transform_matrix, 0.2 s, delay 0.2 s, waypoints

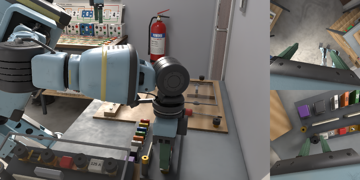R 360 -686 862, -1 -2 -100, 54 84 -2, 34. L 418 369 1046, 0 0 -100, 0 -100 0, 110. Base. Camera 128 -1147 1255, 29 87 -39, 95 -32 0
right matrix: -0.842 0.539 -0.005 0.360 0.539 0.842 -0.015 -0.686 -0.004 -0.016 -1.000 0.862; gripper: 0.034
left matrix: 1.000 0.001 0.000 0.418 0.001 -1.000 0.000 0.369 0.000 0.000 -1.000 1.046; gripper: 0.110
base: 0.000 0.000 0.000

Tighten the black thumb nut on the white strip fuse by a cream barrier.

right matrix: -0.138 0.990 -0.004 0.360 0.990 0.138 -0.017 -0.686 -0.017 -0.006 -1.000 0.862; gripper: 0.021
